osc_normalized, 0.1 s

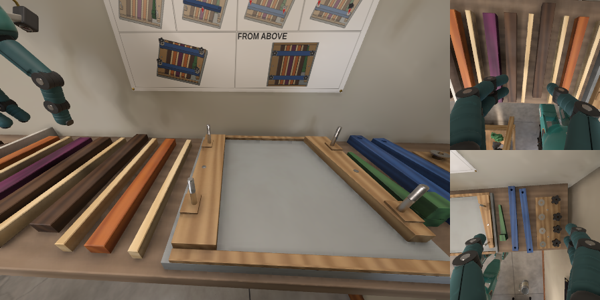R 435 -354 254, 25 3 -97, 10 -99 0, 126, tips 0 -75 146, 12 74 147, -12 74 147. L 365 329 133, 1 -1 -100, 10 -99 1, 63, tips 0 45 146, 12 -35 147, -12 -35 147. Base. Head 9 33. Camera 196 13 210, 83 13 -55, 15 -99 0

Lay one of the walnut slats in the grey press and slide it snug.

[0.000, 0.000, 0.000, 0.000, 0.000, 0.000, -1.00, 0.000, 0.000, 0.000, 0.000, 0.000, 0.000, 0.000, 0.000, 0.000, 0.011, 0.065, -0.111, 0.011, 0.001, 0.006, 0.25, 0.000, -0.017, 0.000, 0.000, 0.000, 0.000, 0.000, 0.000, 0.000, 0.000, 0.000, 0.000, 0.000, 0.000]
